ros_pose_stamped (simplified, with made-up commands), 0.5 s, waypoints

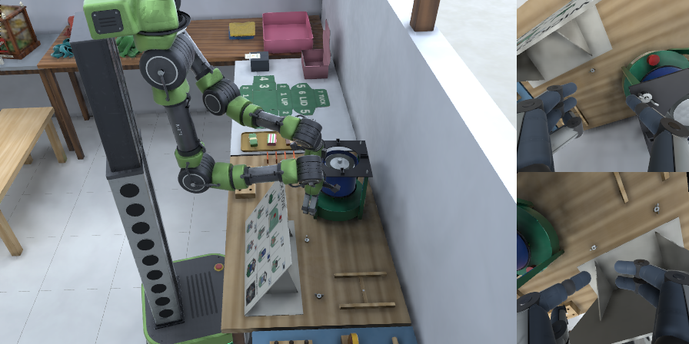R 474 -289 229, 0 0 -100, -57 -82 0, 30, tips 0 -24 130, 12 23 131, -12 23 131. L 503 -186 265, -5 -6 -100, 68 73 -8, 70, tips 0 42 145, 12 -45 146, -12 -45 146. Base. Camera 80 -1319 1327, 15 74 -65, 97 -23 -4
right_pose: {position: {x: 0.4738, y: -0.2888, z: 0.2293}, orientation: {x: -0.954, y: 0.301, z: 0.001, w: 0.001}}
right_gripper: {position: 0.0298}
right_thumb: {thumb_x: 0.0000, thumb_y: -0.0239, thumb_z: 0.1298}
right_index: {index_x: 0.0115, index_y: 0.0228, index_z: 0.1308}
right_middle: {middle_x: -0.0115, middle_y: 0.0232, middle_z: 0.1312}
left_pose: {position: {x: 0.5031, y: -0.1855, z: 0.2652}, orientation: {x: -0.366, y: -0.930, z: 0.035, w: 0.014}}
left_gripper: {position: 0.0702}
left_thumb: {thumb_x: 0.0000, thumb_y: 0.0423, thumb_z: 0.1450}
left_index: {index_x: 0.0115, index_y: -0.0447, index_z: 0.1463}
left_middle: {middle_x: -0.0115, middle_y: -0.0454, middle_z: 0.1462}
base: {forward: 0.0000, left: 0.0000, turn_left: 0.000}

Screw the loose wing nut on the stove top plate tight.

right_pose: {position: {x: 0.4739, y: -0.2887, z: 0.2294}, orientation: {x: -0.954, y: 0.301, z: 0.001, w: 0.001}}
right_gripper: {position: 0.0302}
right_thumb: {thumb_x: 0.0000, thumb_y: -0.0241, thumb_z: 0.1299}
right_index: {index_x: 0.0115, index_y: 0.0229, index_z: 0.1308}
right_middle: {middle_x: -0.0115, middle_y: 0.0230, middle_z: 0.1314}
left_pose: {position: {x: 0.4962, y: -0.1663, z: 0.2643}, orientation: {x: -0.364, y: -0.931, z: 0.035, w: 0.015}}
left_gripper: {position: 0.0738}
left_thumb: {thumb_x: 0.0000, thumb_y: 0.0466, thumb_z: 0.1450}
left_index: {index_x: 0.0115, index_y: -0.0446, index_z: 0.1464}
left_middle: {middle_x: -0.0115, middle_y: -0.0450, middle_z: 0.1462}
base: {forward: -0.0001, left: 0.0000, turn_left: 0.000}
